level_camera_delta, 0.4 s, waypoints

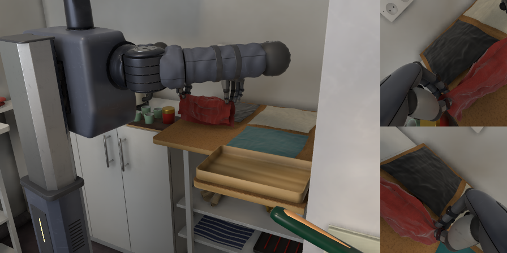R 134 435 1347, -5 100 2, 34 0 94, 1, tips 15 33 124, 20 47 124, 5 52 124, -13 47 121, -27 49 109. L -37 438 1432, 3 100 -4, -63 -1 -77, 0, tips 16 -41 123, 22 -55 125, 4 -54 125, -12 -49 122, -27 -51 109. Base. Camera 1421, -1 37 93, 100 3 0

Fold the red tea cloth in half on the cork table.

R497502495500500500499t502517494i500491497m500499499r500501500l500500500 L497502496t500489496i499509497m500504498r500499500l500500500 B500500500
